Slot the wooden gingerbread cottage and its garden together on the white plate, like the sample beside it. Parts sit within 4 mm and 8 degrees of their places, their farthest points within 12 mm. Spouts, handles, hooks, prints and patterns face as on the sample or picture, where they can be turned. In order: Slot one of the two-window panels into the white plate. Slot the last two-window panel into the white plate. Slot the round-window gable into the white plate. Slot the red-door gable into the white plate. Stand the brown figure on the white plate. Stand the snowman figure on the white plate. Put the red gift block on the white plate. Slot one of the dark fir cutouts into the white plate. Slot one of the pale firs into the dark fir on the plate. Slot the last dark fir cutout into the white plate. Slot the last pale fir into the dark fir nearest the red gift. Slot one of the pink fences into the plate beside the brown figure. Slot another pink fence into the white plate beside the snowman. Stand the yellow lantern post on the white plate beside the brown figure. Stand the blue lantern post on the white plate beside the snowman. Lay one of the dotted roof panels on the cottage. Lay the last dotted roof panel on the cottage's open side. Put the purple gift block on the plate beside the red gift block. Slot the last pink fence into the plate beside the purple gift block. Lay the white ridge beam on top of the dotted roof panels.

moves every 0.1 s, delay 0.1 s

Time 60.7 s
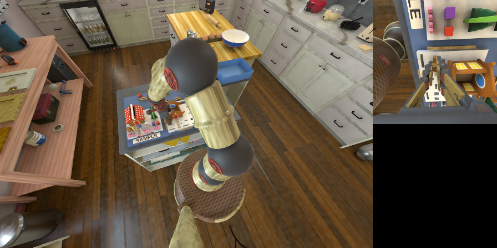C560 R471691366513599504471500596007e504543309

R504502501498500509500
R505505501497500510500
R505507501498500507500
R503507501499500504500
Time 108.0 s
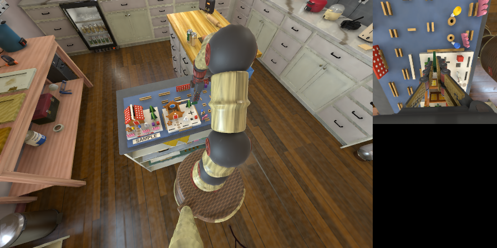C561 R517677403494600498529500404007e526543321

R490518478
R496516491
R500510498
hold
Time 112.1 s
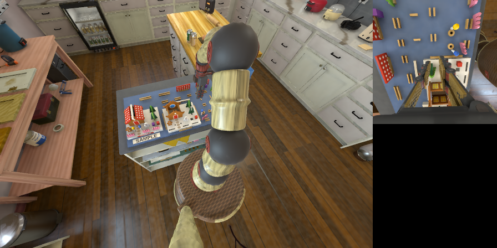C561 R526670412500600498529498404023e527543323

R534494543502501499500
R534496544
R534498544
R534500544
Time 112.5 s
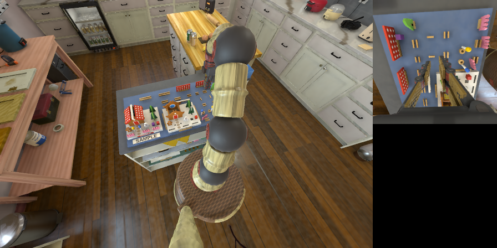C561 R541668431500600499528499404023e533550336

R533502544
R532505542
R529510537
R524513530
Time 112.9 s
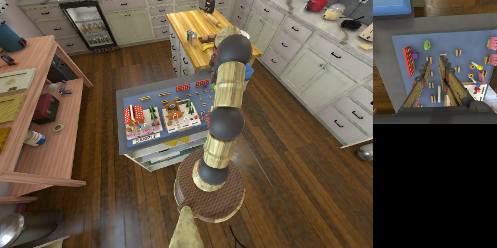C561 R555670449500600498528498404023e540561351

R514515518
R505514507
R500509500
hold
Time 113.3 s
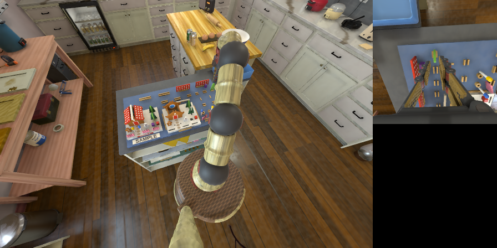C561 R560677456500600499528499404023e543570358

hold
R499502498500498500500
R499507498500496500500
R499511498
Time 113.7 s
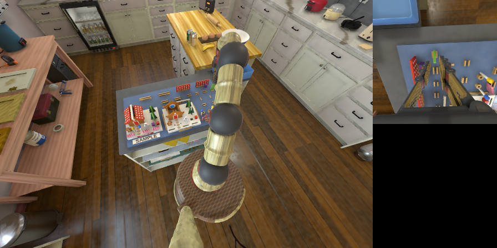C561 R560678456501600499530499404023e543570359

R499511499501499500477
R499508498
R500504498
R500501499
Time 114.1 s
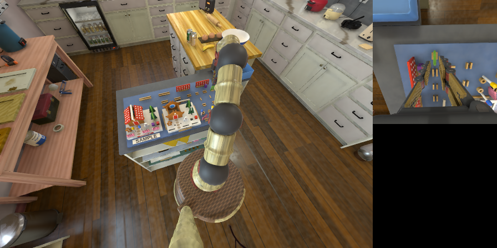C561 R560683456501600500531499405023e543572360

hold
hold
hold
hold
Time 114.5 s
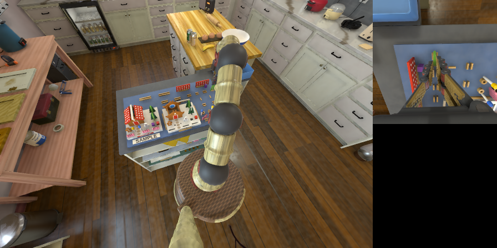C561 R560684456501600500531500405007e543572360

hold
R500488498
R499477497500502500500
R495469492500509500500
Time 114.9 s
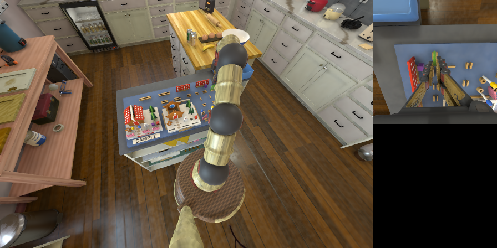C561 R560681456501600500531500405007e543572359

R490470485500516500500
R485473479500519500500
R482477474500519500500
R480481471499519500500
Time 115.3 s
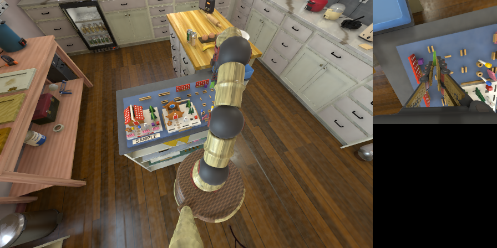C561 R555670450501600500509500400007e541564353

R479483470499519500500
R477485469499519500500
R477487468500520500500
R476488467500520501500
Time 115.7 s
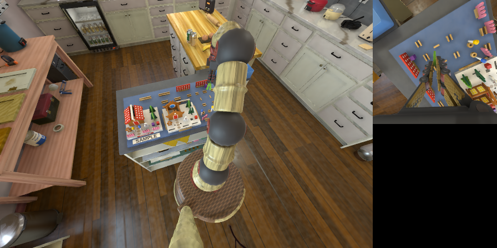C561 R546664438501600500481500402007e536554343

R476488466499519501500
R476489466499519500500
R475490466499519500500
R475491466499519500500
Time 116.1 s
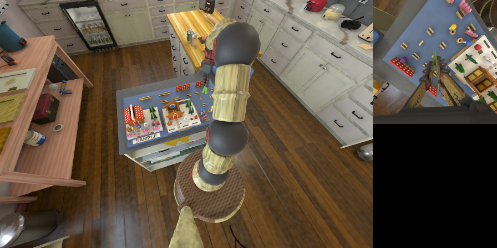C561 R536660425501600500454501411007e532546331

R476492467500519501500
R477493467500520501500
R477494467499520501500
R477495468499519500500
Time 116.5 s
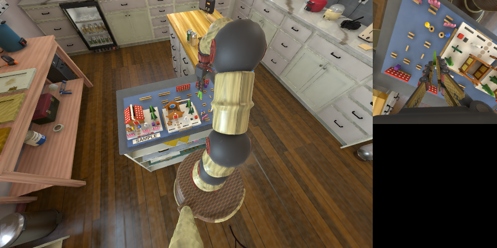C561 R526657412501600500431501428007e528540319

R477496469499519500500
R478497471499519500500
R480499473500519501500
R483501476500519501500
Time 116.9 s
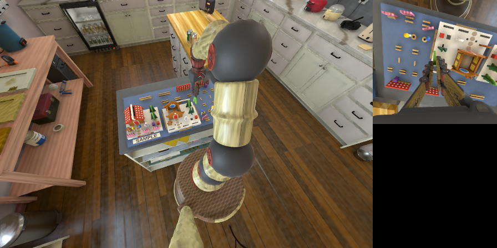C561 R516656400501600500414501450007e525537309

R486504480500519501500
R492508488499513500500
R497510495499507500500
R500507498
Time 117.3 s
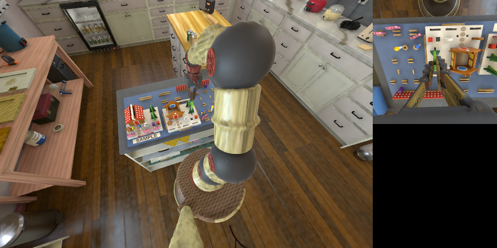C560 R511659394501600499405501470007e524535305

R500502499
hold
hold
R501499499
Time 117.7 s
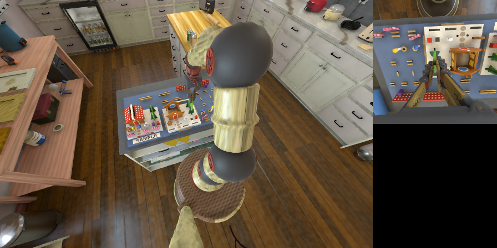C561 R511661393501600499404500472007e524536306

R501501500
R501503500
R500504500
R500506499
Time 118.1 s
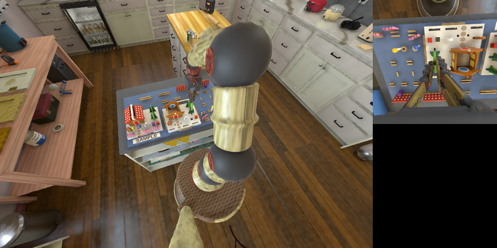C561 R512662393501600499404500471007e524536306

R500507499
R500508498
R500508498
R500506498
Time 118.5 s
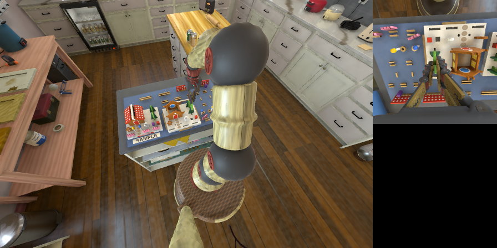C560 R511665394501600499404500471007e524537308

hold
hold
hold
R501504498
R501508498
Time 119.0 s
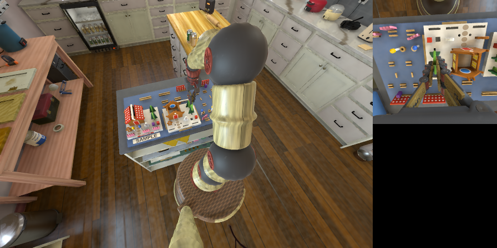C560 R511666394501600499404501471007e524537309

R500513498
R500515498
R500514499
R501511499
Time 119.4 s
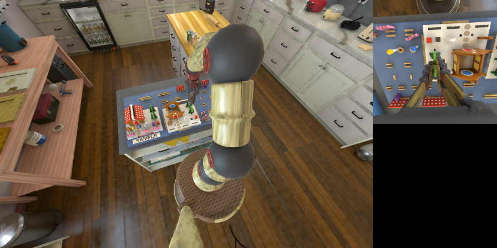C560 R511671394501600499404501471007e523538311

R501510498
R501510498
R500511499
R500512500498500499500
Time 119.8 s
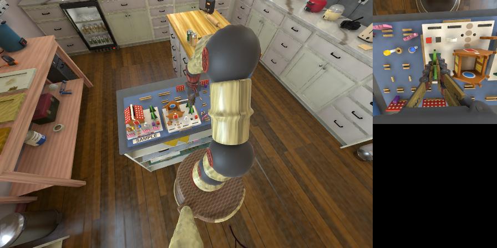C560 R511675394501600499404500471007e523540313

R500512500
R500511500498500499500
R500508500
R500504500
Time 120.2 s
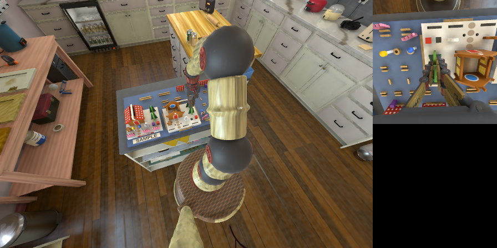C561 R511679394502600496404501471007e522542317

R500503499501500501500
R501505498502500501500
R501508497503500501500
R501508497503500500500
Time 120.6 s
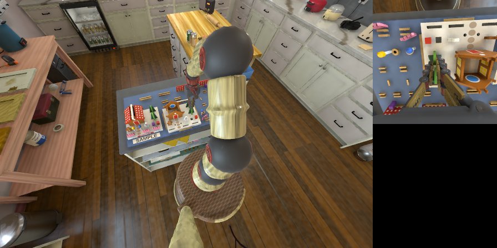C560 R511681394501600497404500471007e522542318

R501506497502500500500
hold
hold
hold
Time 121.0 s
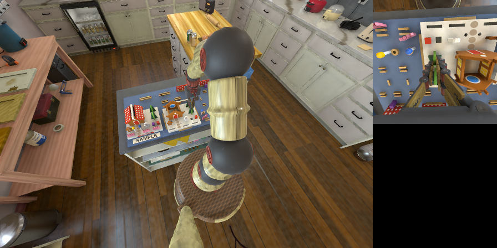C560 R511682394501600500404500471007e523542318

R500502499500500500513
R500499498
R500498498
hold
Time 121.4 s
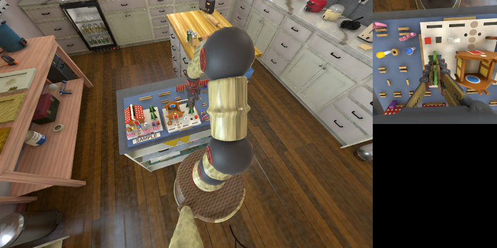C561 R511682394501600499404500471007e522542317

hold
hold
R501499499
hold
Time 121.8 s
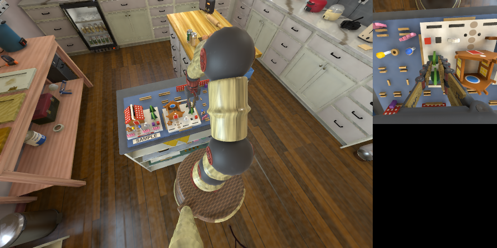C561 R511681393501600500404500471019e523542316

hold
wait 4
R501499500
hold
hold
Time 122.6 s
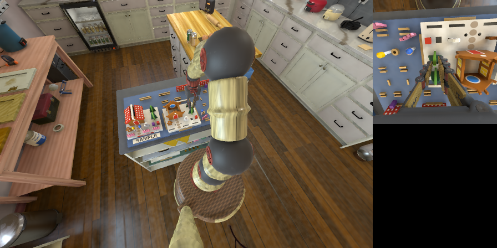C561 R512681394501600500404500472019e523542316

hold
R500490498500499500500
R501481498500497500500
R505478497500491500500
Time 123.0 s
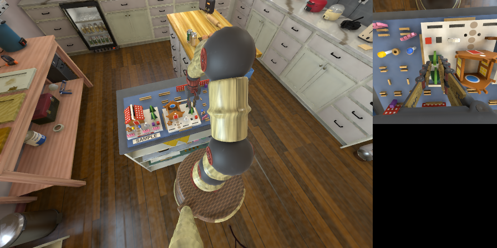C561 R512679393501600499404500471020e523542316

R511481496500485500503
R516486495500481500500
R520490495500480500500
R522494494500480500500
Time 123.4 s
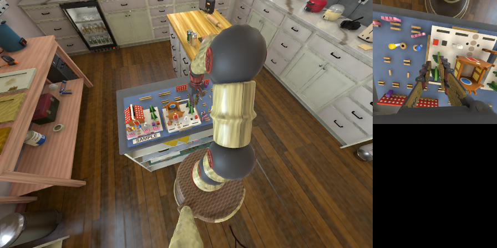C561 R517673392500600500413500450020e525539311

R523495494500480500500
R524496493500480500500
R525497493500480499500
R525499492500480499500
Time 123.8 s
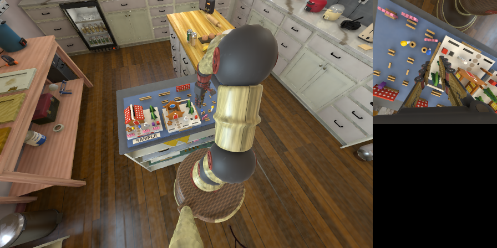C561 R526671390500600500432500427023e528538307

R525500493500480499500
R525501493500481500500
R526501493500481500500
R526503493500480499500
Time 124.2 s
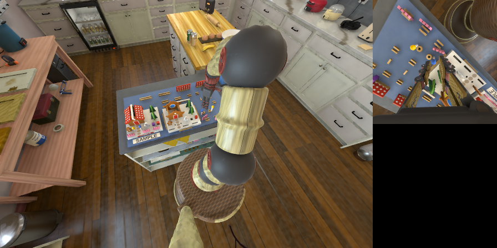C560 R537672387500600500455499411023e530537306

R526504493500480499500
R525505493500480499500
R524505493500480499500
R524507492500480499500
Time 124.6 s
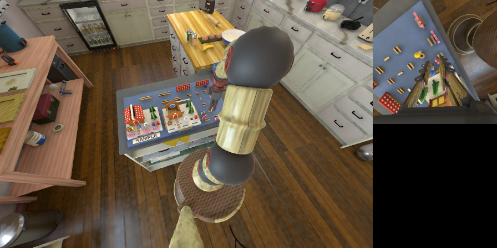C560 R548674385500600499483499401023e533538306

R523509492500480500500
R522511493500480500500
R521513494500481499500
R518517495500481499500
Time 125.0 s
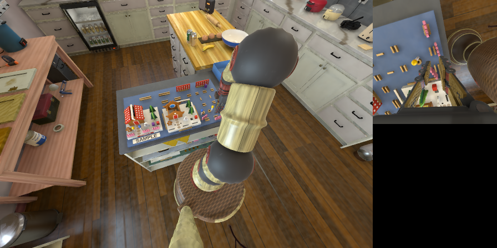C560 R557679382500600499512499401023e537539308

R514520496501481500500
R509519496501486500500
R504516497500492499500
R500509498
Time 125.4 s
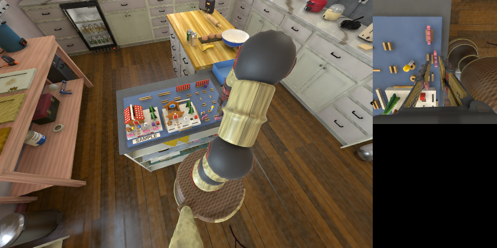C561 R562688381500600499535500406023e540542312

R499502499
hold
hold
hold
